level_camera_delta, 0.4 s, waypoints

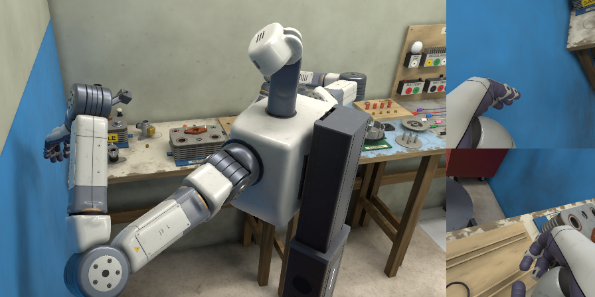R 178 804 1493, 3 100 1, -64 3 -77, 6, tips 17 32 106, 18 62 107, 7 44 75, -10 40 66, -21 39 60. L -321 540 806, 0 100 0, 79 0 -61, 96, tips 15 12 123, 21 -106 124, 4 -106 125, -13 -107 122, -28 -104 102. Base. Camera 879, 2 52 86, 100 -3 0

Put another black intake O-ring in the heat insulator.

R553521510498447502499t500500500i500500500m500500500r500500500l500500501 B500500500
